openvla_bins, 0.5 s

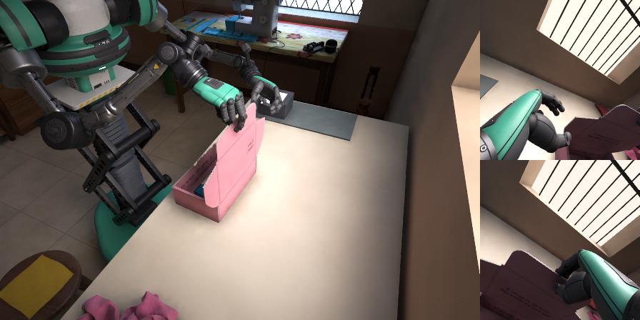R -10 -86 739, 27 81 52, 84 7 -54, 0, tips 15 38 124, 23 52 125, 6 52 125, -10 41 57, -22 41 52. L 75 -166 949, -21 87 -45, -97 -15 17, 40, tips 15 -19 124, 24 -74 125, 6 -75 126, -10 -41 66, -22 -39 60. Base. Camera 697, 0 -75 -66

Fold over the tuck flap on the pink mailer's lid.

109 128 141 100 163 88 0 128 128 128 128 128 128 128 128 128 128 128 128 128 129 127 128 128 128 128 128 128 107 128 128 128 128 128 128 128 128 128 128 128 128 128 128 128 128 128 128
